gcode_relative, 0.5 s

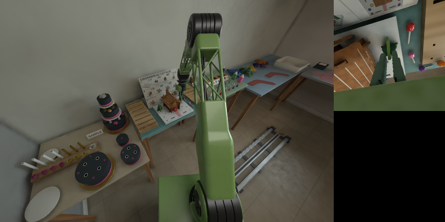R 897 -8 937, 0 0 -100, 47 -88 0, 15. Base. Camera 21 189 1632, 70 -5 -71, -7 -100 0

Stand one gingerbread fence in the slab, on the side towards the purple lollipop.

G91 G1 X0.5 Y0.0 Z68.4 A0.0 B0.0 C0.0 S26.0
